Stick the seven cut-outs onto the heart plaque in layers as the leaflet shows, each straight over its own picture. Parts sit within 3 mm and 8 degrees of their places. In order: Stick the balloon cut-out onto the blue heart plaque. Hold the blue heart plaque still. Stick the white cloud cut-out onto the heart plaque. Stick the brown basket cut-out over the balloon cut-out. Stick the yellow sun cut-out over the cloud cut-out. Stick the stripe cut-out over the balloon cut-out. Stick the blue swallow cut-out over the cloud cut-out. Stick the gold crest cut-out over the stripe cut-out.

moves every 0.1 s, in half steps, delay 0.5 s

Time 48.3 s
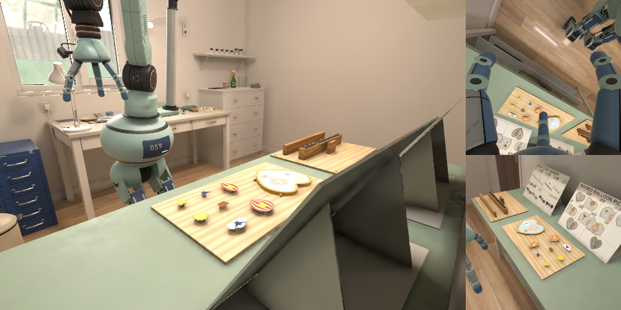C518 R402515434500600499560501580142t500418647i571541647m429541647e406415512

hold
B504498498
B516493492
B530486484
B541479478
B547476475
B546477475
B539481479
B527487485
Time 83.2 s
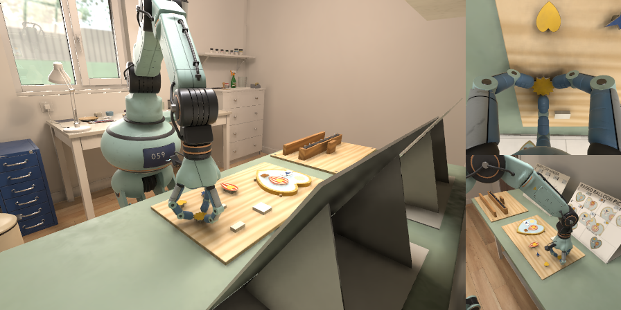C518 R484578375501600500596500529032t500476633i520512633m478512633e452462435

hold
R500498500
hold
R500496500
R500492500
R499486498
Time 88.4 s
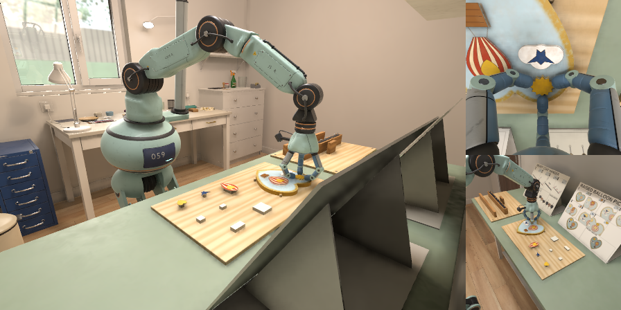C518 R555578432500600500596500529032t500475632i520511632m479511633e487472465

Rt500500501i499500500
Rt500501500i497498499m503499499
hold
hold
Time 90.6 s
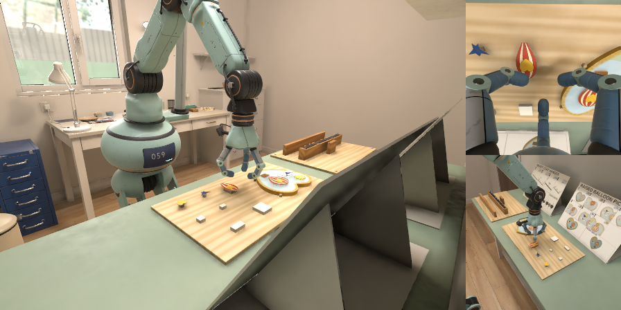C518 R507569414501600500596499529046t500469632i527515632m473515632e462446457

R502522499
R502544499
R502544499
R500532500
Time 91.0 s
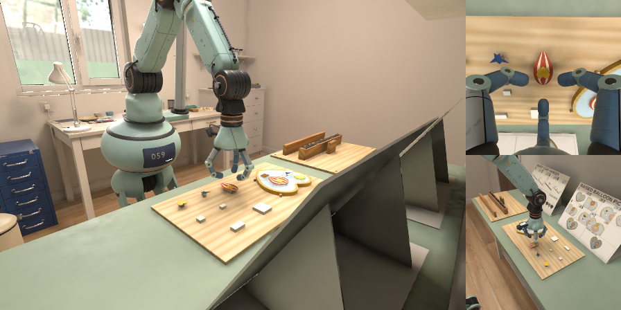C518 R501569412500600500596500529046t500469632i527515632m473515632e459444456

R500516500
hold
R500500500
Rt500505500i496498500m504498500
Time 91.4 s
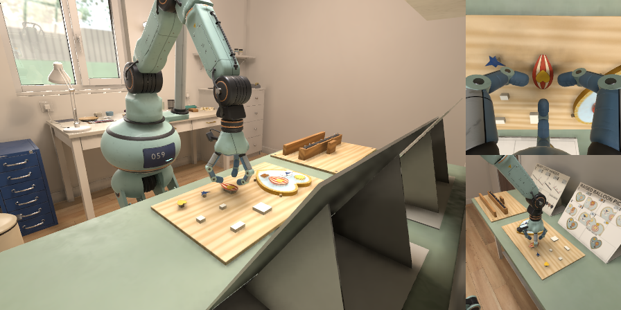C518 R501574412500600500596500529046t500469632i527515632m473515632e461447454

Rt500510500
Ri496498500m504498500
Rt500501500i496498500m504498500
Rt500498499i496498500m499500500
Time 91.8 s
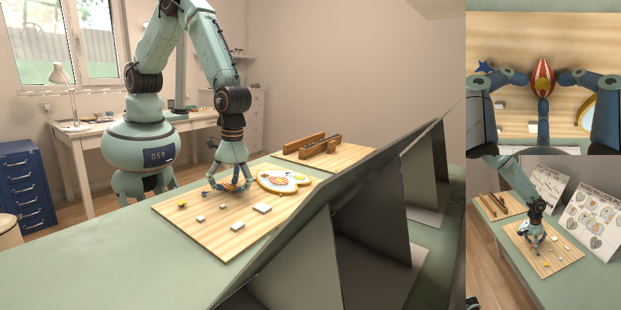C518 R501579412500600500596500529046t500469632i527515632m473515632e462450453

Rt500500499i498499499m502499499
R500502500t500503498i498498498m503499498
hold
R500500500m503498499
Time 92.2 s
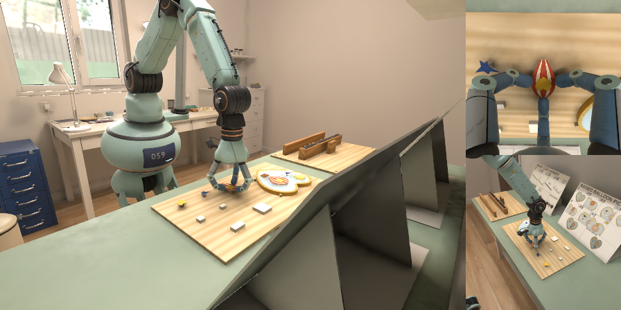C518 R501578412500600500596500529037t500475633i523514632m477514632e462450453

R500498500t500503499
hold
R500498500
R500498500
R500496500
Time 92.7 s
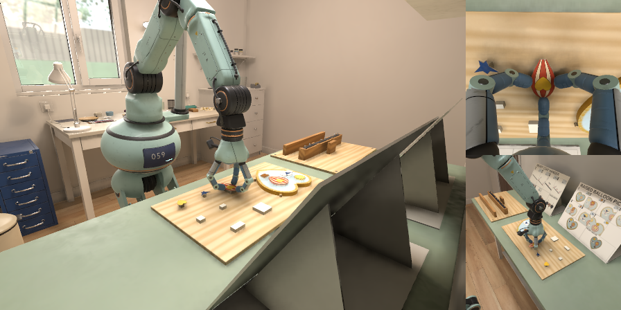C518 R501579412500600500596500529036t500474632i522513632m477514632e462450453

R500492500
R500488500
R500484500
R500488500
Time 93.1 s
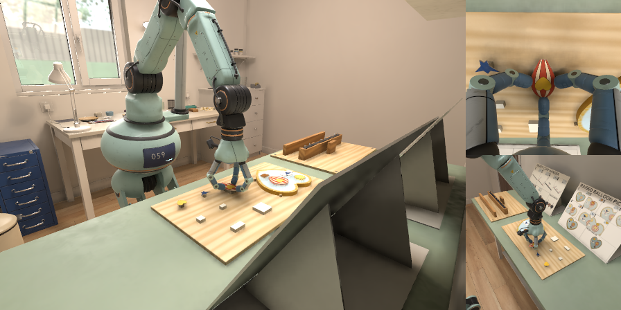C518 R501578412500600500596500529036t500474632i522513632m477514632e462450453

hold
Ri498498499m502497498
hold
R500498500
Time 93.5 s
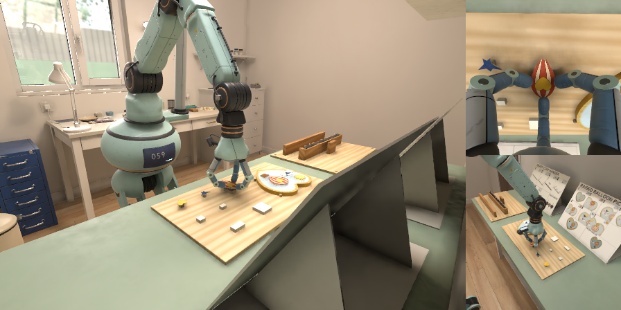C518 R501576412500600500596500529036t500474632i522513632m477514632e461449453

R505480502
R518462505
R545464512
R572478522
R584490525
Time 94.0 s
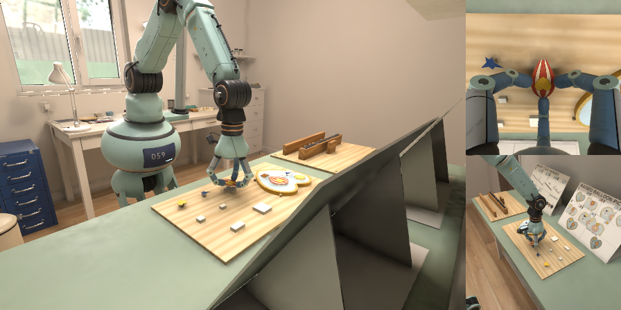C518 R501575412500600500596500529036t500474632i522513632m477514632e461448454

R589498527
R584502525
R579504523
R566508520
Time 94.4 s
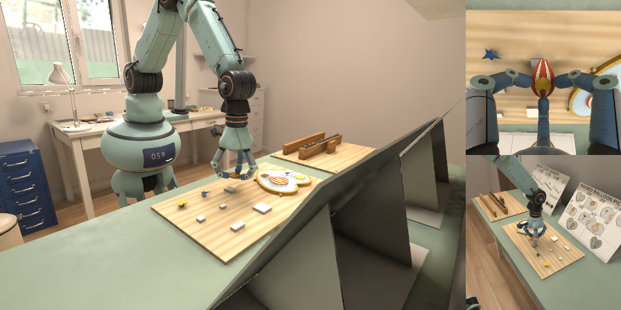C518 R506569414500600500596500529036t500474633i522513632m477514632e461446456

R556514516
R541520512
R526524508
R511516504
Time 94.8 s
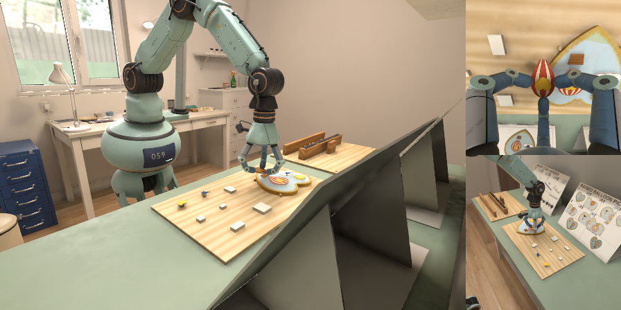C518 R525568419500600500596500529036t500474633i522513632m477514632e470451460

R503504501499502498500
hold
hold
R502508499500498500500
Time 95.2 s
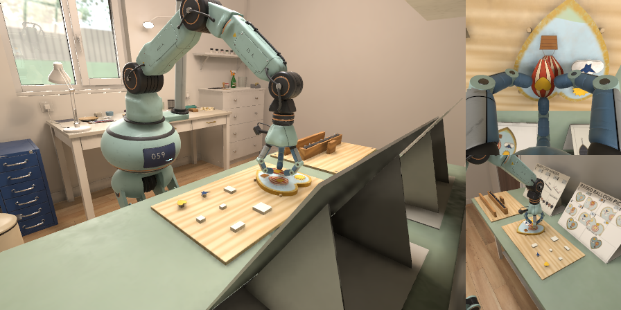C518 R537570423500600500596500529036t500474633i522513632m477514632e477458461

R502518499
R500518500
R500514500
R500510500i499497499m502496499
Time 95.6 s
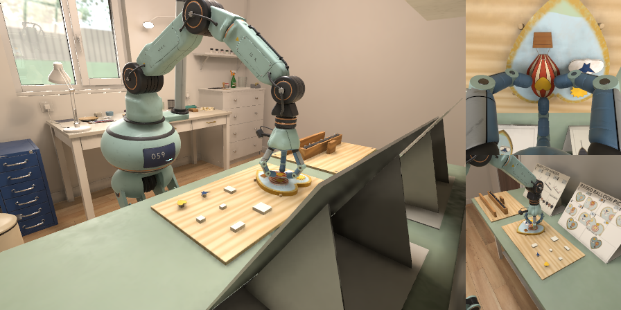C518 R538573424500600500596500528036t500474633i522513632m477514632e478460461

R500508500
R500506500
hold
hold
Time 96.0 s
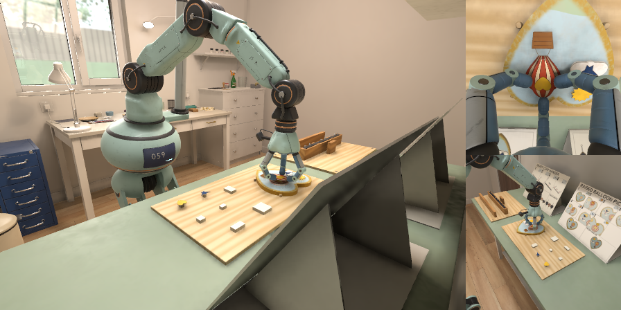C518 R539575424500600500596500529036t500474633i522513632m477514632e479462461

Rt500502500i500499500m501498500
Rt500501500i499500500m501500500
Rt500498500i502501500m498501500
Rt500495500i504502500m496502500
hold
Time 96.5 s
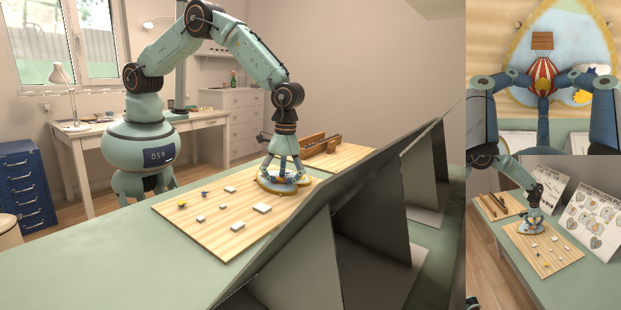C518 R539577424500600500596500529036t500474632i522512632m477513632e479463460

Rm496502501
Ri502501500
Rm499500500
Ri501501500
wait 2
R497478499t500510501i492495501m509496501
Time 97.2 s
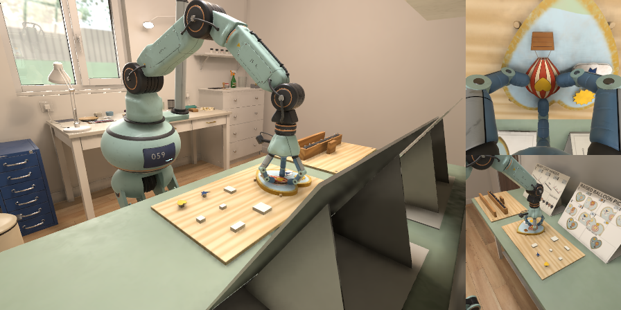C518 R539577424500600500596500529044t500469632i525514632m474515632e479463460

R489456496t500501500i499499500m502500500
R458456484t500501499i497499499m503499499
R424468473t500504500i496498500m504498500
R405482466t500505500i496498500m503498500
R400496464m503498501
R398504465t500499500i500499500m500499500
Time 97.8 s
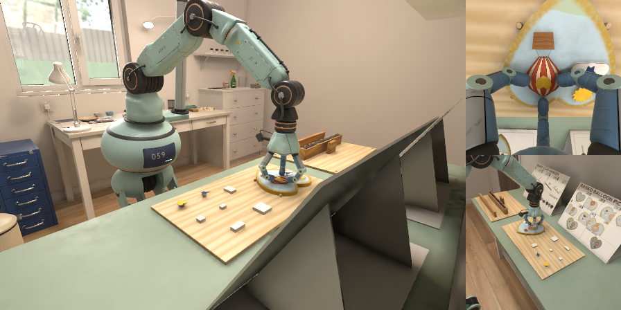C518 R538574424500600500596500529038t500473633i524514633m476514633e478462461

R398504465t500500499i499499499m501499499
R400502464t500502500i498499500m502499500
R405502466t500501500m502499500
R416502470m502499500
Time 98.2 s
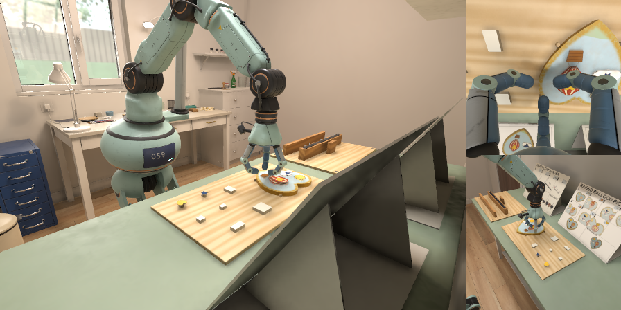C518 R521568417501600500596499529031t500477633i520512632m480512632e470451459

R427502474t500501500
R444502479i499499500
R458502486m501499500
R477502493t500501500i500500501m500500501
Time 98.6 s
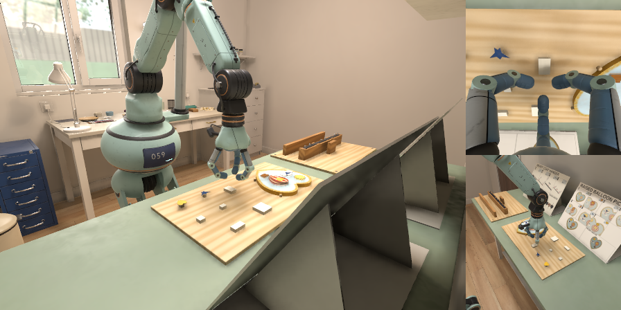C518 R499569409501600500596499529028t500477632i519511632m481511632e459445455

hold
hold
hold
R499522498
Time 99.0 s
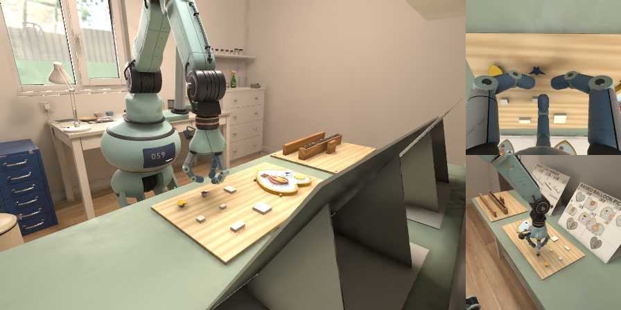C518 R485570404501600500596499529026t500478632i518510632m482510632e452442452

R499542498
R499544498
R500532500
R500518500
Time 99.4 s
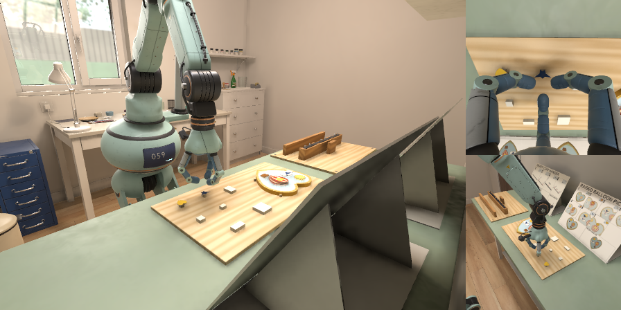C518 R483570404500600500596500529026t500479632i518510633m482510633e451442451

hold
hold
Rt500505500i495497500m505497500
hold
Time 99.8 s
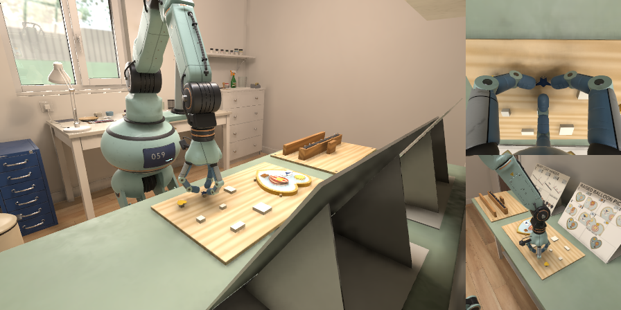C518 R483577403500600500596500529026t500479632i518510633m482510633e453446448

Ri495497499
Rt500504500i495497499m505497499
Rt500504500i495497499m505497499
Rt500504500i496498500m504498500
R500500500t500504500i500501500m500501500
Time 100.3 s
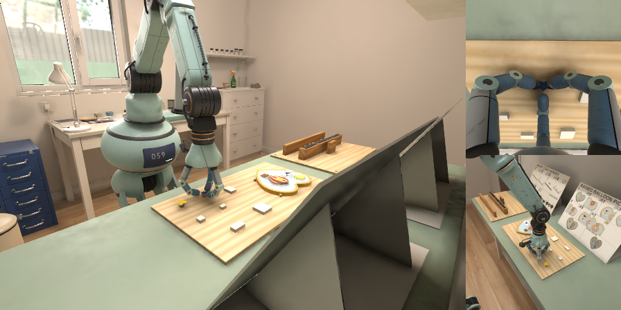C518 R483579403500600500596500529024t500480632i517510633m483510633e453448447

Rt500501499i497498498m503499498
Ri497498497m503498497
hold
R500500500i497499498
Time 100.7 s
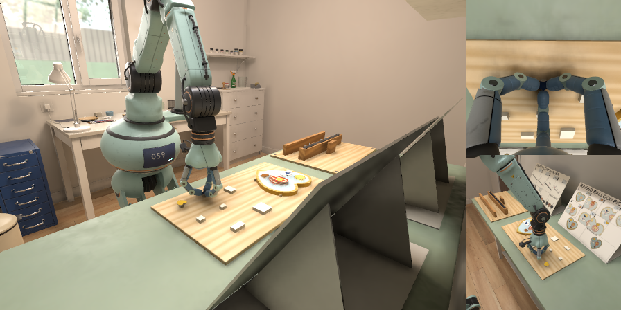C518 R483579403500600500596500529011t500486633i512507633m489506633e453448447

hold
hold
R500498500m503499499
hold
R500496500
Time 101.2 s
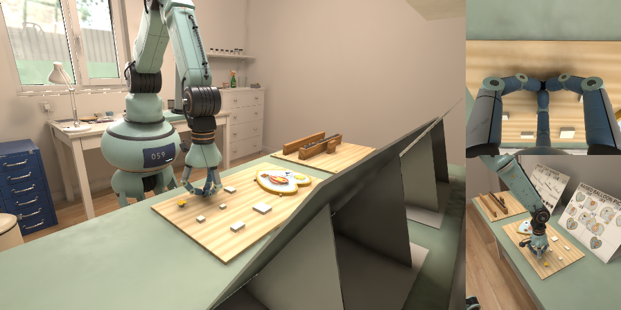C518 R483579403500600500596500529010t500487632i511506632m489506632e453447448

R500492500
R500486500
R500484500
R500490500
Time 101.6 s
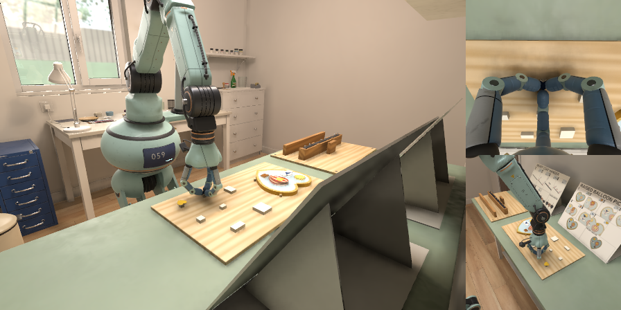C518 R483578403500600500596500529010t500486632i511506632m489506632e453447448

hold
hold
R511476506
R524454513
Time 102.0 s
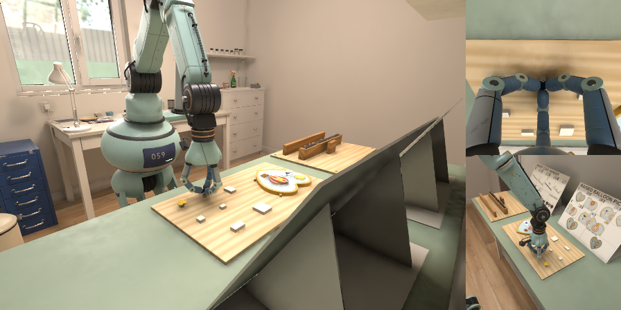C518 R483577403500600500596500529010t500486632i511506632m489506633e453446448

R553462529
R580482545
R596492551
R597498553
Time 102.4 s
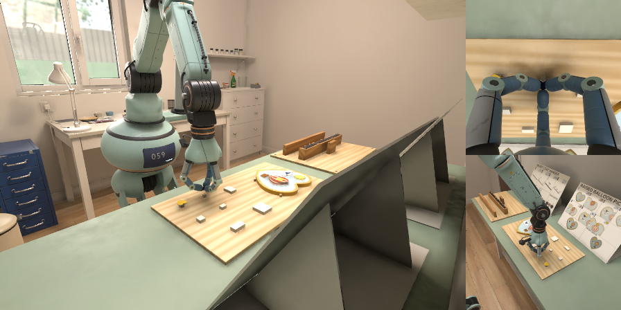C518 R483575403500600500596500529010t500486632i511506632m489506633e452445449

R595500554
R597500553
R597502553502498499500
R596502551
